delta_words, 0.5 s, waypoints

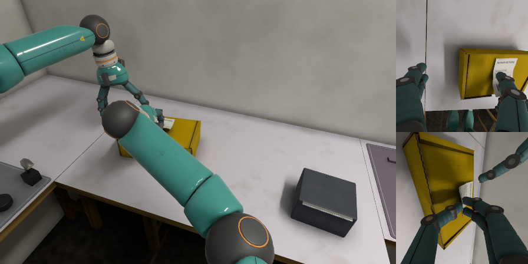R -106 431 567, 13 64 76, 12 -77 63, 0, tips 0 -7 145, 12 8 146, -12 7 147. L -212 432 653, 18 98 -3, 97 -18 -17, 126, tips 0 74 145, 12 -73 147, -12 -73 147. Base. Camera 537, 1 62 78, 100 -2 0

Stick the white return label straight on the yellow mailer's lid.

R right 0 cw 1t500504498i500495498m500496498 L right 37 down 17 tipaway 0 close 1t500501501i500500500m500500500 B501500500
